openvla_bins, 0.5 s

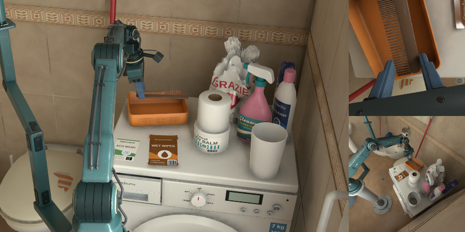R -109 -83 1677, 16 77 61, 2 62 -78, 39. Camera 958, 4 -84 -55

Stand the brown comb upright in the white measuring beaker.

170 75 81 167 174 167 72
